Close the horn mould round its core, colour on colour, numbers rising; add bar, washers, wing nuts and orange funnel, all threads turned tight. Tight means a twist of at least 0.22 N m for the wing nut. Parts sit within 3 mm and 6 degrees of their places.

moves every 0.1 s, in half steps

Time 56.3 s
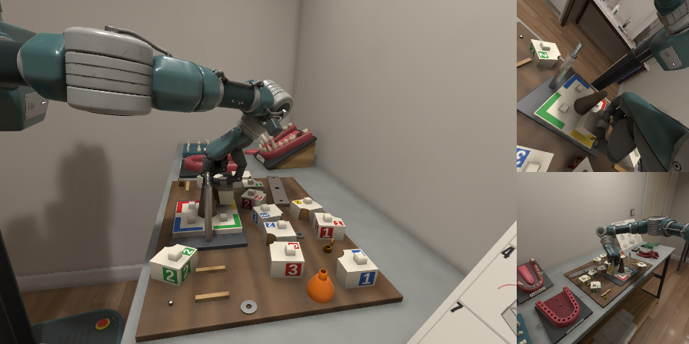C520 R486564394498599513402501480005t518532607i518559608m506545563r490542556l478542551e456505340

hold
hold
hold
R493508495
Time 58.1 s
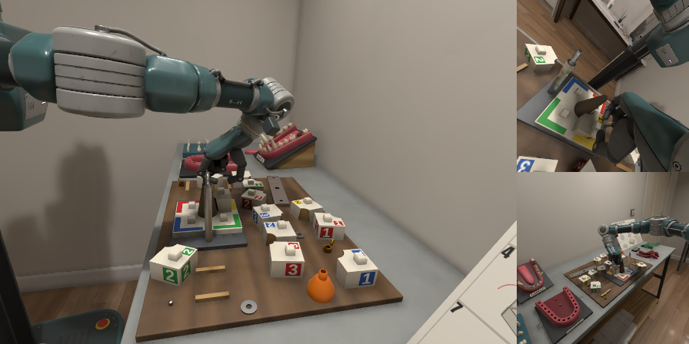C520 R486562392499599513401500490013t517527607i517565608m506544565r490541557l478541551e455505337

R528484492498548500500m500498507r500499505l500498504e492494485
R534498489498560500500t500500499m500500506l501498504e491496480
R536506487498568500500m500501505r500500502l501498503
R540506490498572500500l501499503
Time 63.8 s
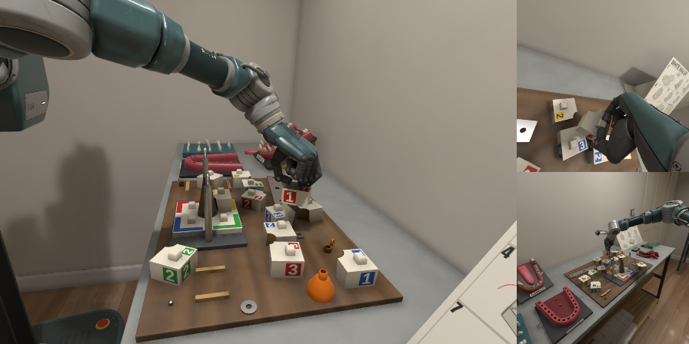C520 R523556378501600501593500463004t518533606i518559608m507544564r491541558l479540552e448487325

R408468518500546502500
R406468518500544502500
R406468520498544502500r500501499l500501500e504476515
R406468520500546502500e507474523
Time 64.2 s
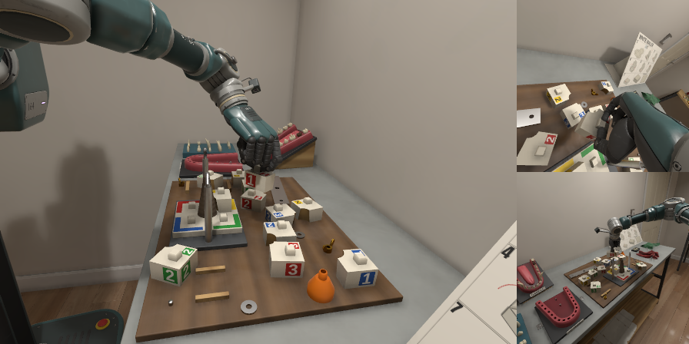C520 R504550382501600501576500435004t518533606i519559609m506545563r490542557l478541551e447483326

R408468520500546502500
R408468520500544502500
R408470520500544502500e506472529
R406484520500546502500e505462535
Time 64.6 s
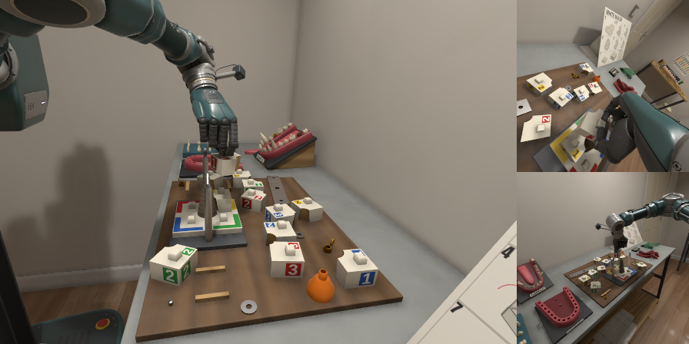C520 R484543386502600501550500413004t518533606i519559609m506545563r490542556l478542551e448478330

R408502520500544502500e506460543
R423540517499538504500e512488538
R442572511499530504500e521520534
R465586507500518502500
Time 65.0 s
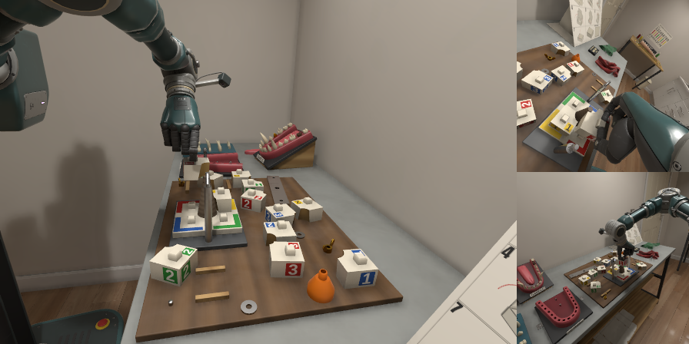C520 R468551389501600501524501403004t518533606i519559609m507545563r490542556l478542551e451475339

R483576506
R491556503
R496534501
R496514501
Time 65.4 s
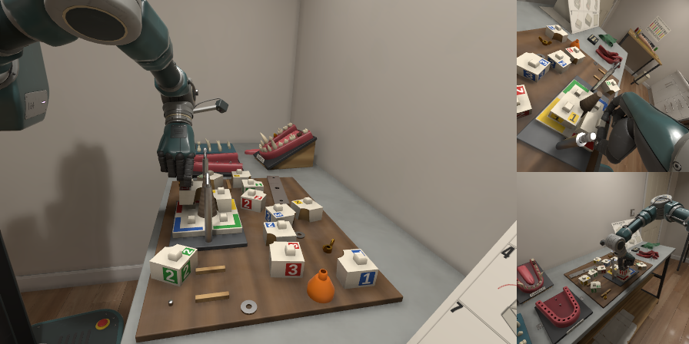C520 R466564389501600501521501402004t518533606i519559609m506545563r490542556l478542551e454481342

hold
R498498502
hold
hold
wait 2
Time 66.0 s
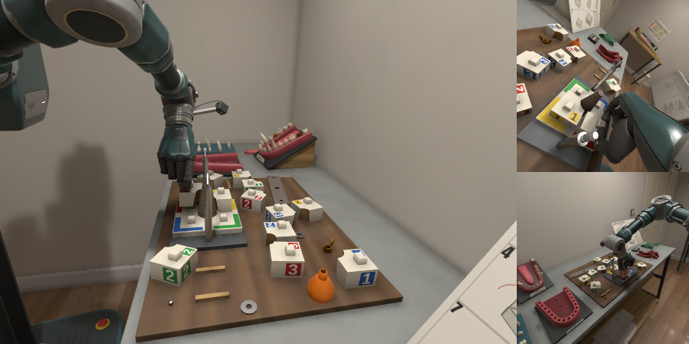C520 R466565389501600501521501402004t518533606i519559609m507545563r490542556l478542551e454482342

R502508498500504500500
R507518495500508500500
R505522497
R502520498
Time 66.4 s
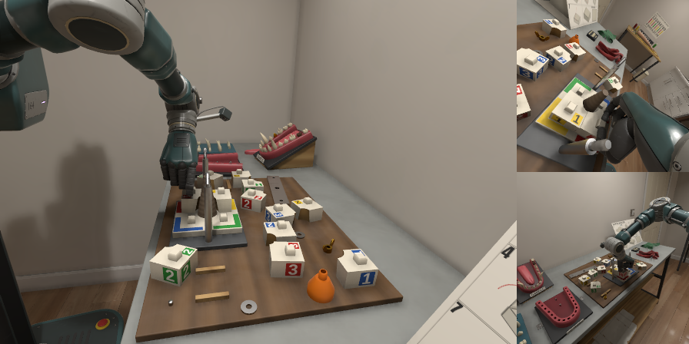C520 R468568388500600501518501402004t518533606i519559609m506545563r490542556l478542551e455484342

R498510500
R498502502
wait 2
Rt501503499i501495498
R498500502t501500500i500499500
R498498502t500499500i500501500
R498494502t500498500i500502500
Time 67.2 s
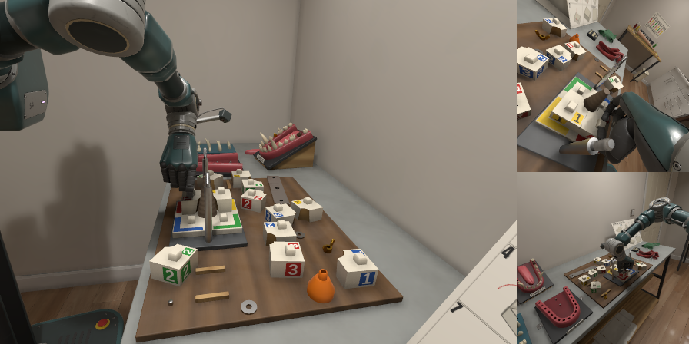C520 R467569388501600501518501402005t518532607i519560609m506545563r490542556l478542551e455484342

R498482500t500497501i500502500
R498462500t500497500i500503500e491476491
R499432504500496500500t500494501i499507500m500499504r500500503l501498502e486460488
R505408509500490500500t500497499i499506499m500498507r500499504l500499502e482454487
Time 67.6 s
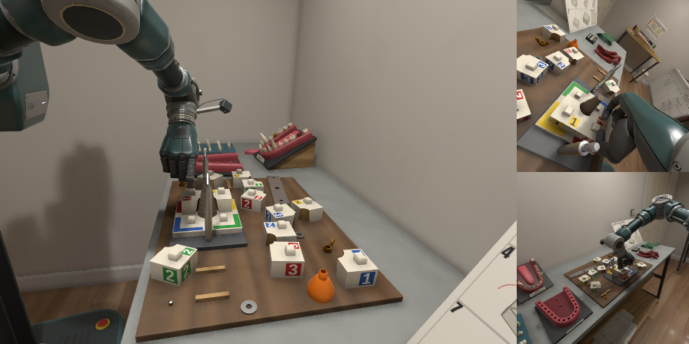C520 R468561389501600501519501402011t517528607i519564609m507544564r490542557l478541552e453479341

R515406519500478500500i499504499m500498507r500497504l501498506e483456493
R526418530500464500500i499501499m500500506r500499505l500500504
R536446540498450500500m500501505r500499504l500499502
R544476545498442500500r500501503l500500502
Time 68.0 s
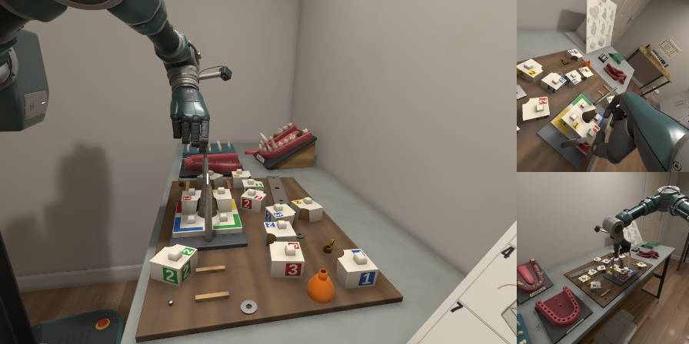C520 R473544394500600501543501410014t518526606i517568608m507543572r490540563l478540556e450471340

R545498549500438500500r500500502
R545510549500438500500r500500502e503500505
R545516547500438498500l500500501e503504505
R545518547500438498500r500500501e504512499
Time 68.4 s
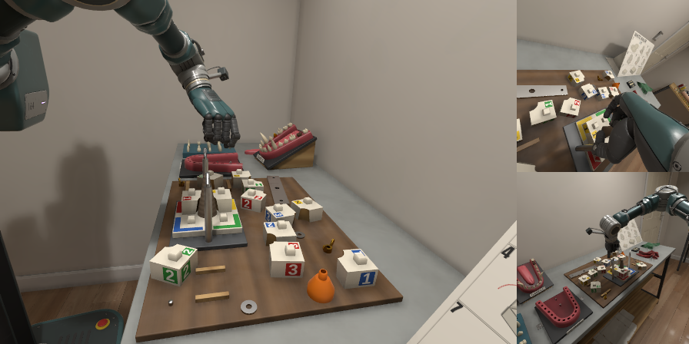C520 R484545405500600500579500439014t518526606i517568608m506543574r490540565l478540558e451471343

R545518549502436500500l501500501e505516495
R547518550502436500500e505518493
R545520547502438498500l501499501e505520495
R544526545502440498500e507524497
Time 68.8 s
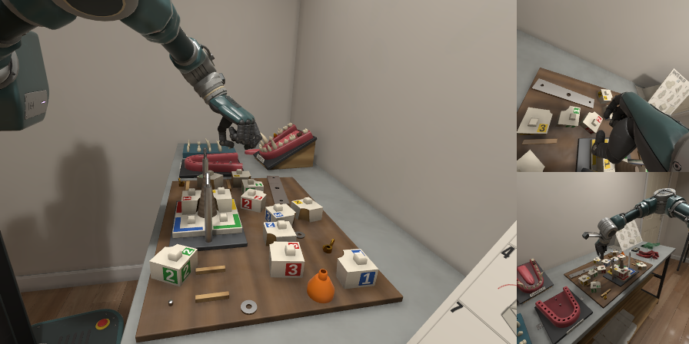C520 R493548414499600500597501476014t518526606i517568608m506543574r490540566l479540559e452475342

R538546540502446498500
R531568533502456498500
R519578523500472500500
R508574511500486500500
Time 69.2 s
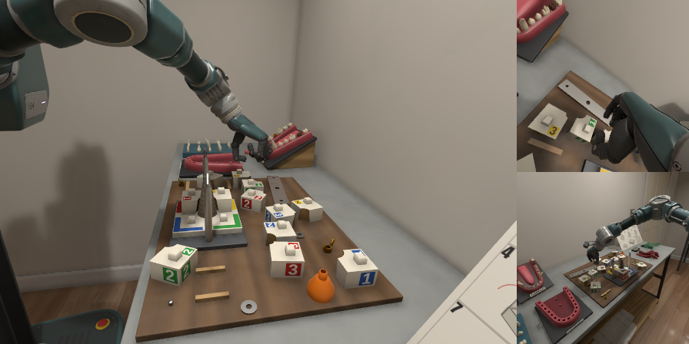C520 R502561422500600500599500514014t518526606i517568608m506543574r490540566l479539560e455482344

R501556504e508526511
R496536501
R496516501
hold
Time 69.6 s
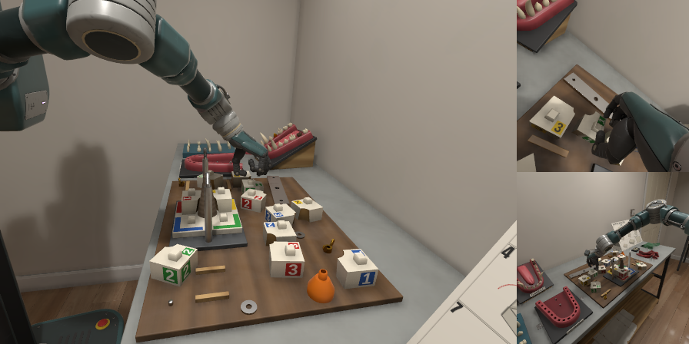C520 R502570423500600500599500517014t518526606i517568608m506543574r490540566l479539560e456486346

hold
hold
hold
R496510501502498500500t500505500i500495500
R496520501
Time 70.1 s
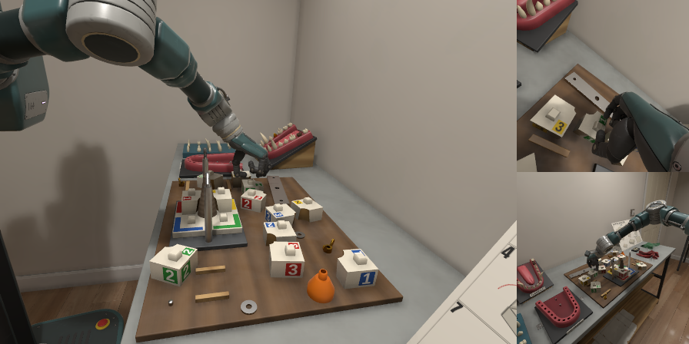C520 R502572423500600501599500517011t517529606i517565608m507543574r490540566l479539560e456487346

R496522501i501495500
R496520501i501495500
Rt500501500i501495500
R498502502t500502500i500495500
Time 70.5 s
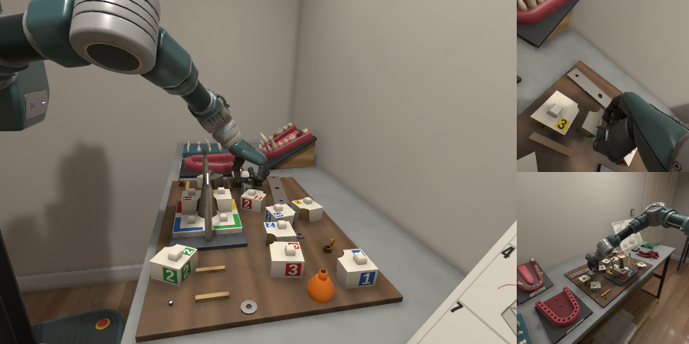C520 R502575423500600501598500517005t518531606i518560608m507543574r490540566l479539560e457490346

Rt500499500i500499500
Rt500502498i500498498m500500499r500500499l500500499
Rt501505497i501495497m500500497r500500497l500500497
Rt501507497i501494496
Rm500500497r500500497l501500497
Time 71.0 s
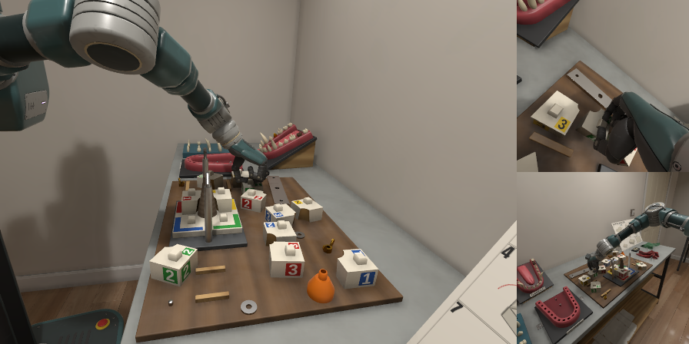C520 R502575423500600501598500517004t518533606i518560608m507544571r490540563l479539557e457490346

Rt500507497i501492496m500500497r500500497l501501497
Rm500500497r500500497
R500500502m500500497r500500497l500500498
Ri502491496m500500497r500500497l500500498
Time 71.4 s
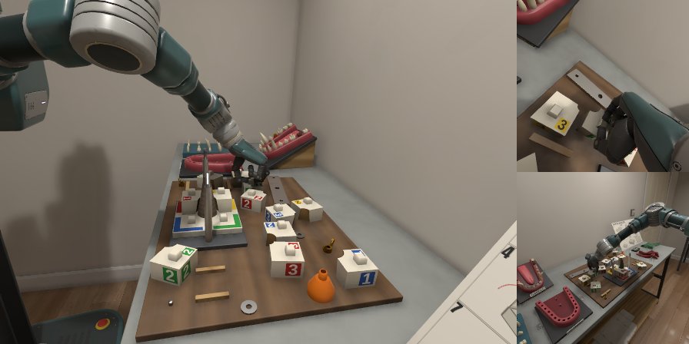C520 R502575423500600501598500517004t518533606i518560608m507544567r490540560l479539554e457490346

hold
Rm500500497r500501498l500501498
hold
R498490500
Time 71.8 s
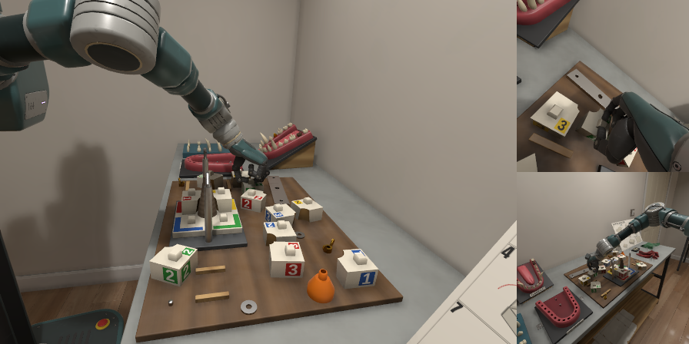C520 R502575423500600501598500517004t518533606i519560608m507544564r491541558l479540552e457490346

R498474500m500501498r499501499l500501499
R496456497500498498500
R495442495500492498500e487468476
R493444483500482500500r500501499l500501500e483470465
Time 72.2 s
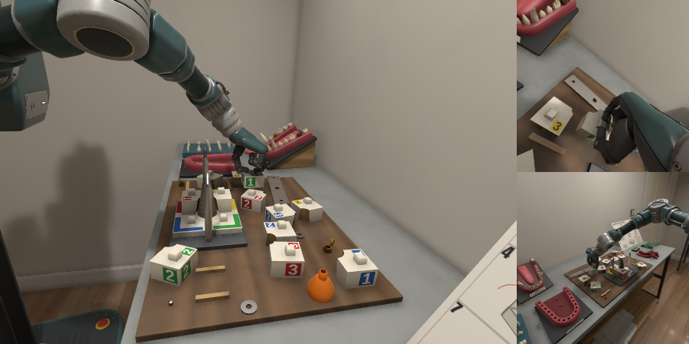C520 R502567422501600501598499520004t518533606i519559608m507545563r490541557l478541551e455486343

R490458470500470500500e476480444
R487470455500458500500
R484472445500446500500e459512409
R481470440500440500500e453518408
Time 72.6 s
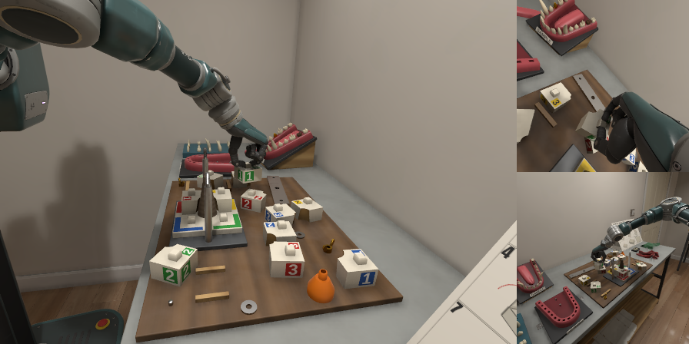C520 R499559411500600501585499553004t518533606i519559608m507545563r490542556l478542551e449484328

R483472441500442500500
R482472443500442500500
R482474443500442500500e460532441
R482472443500440500500
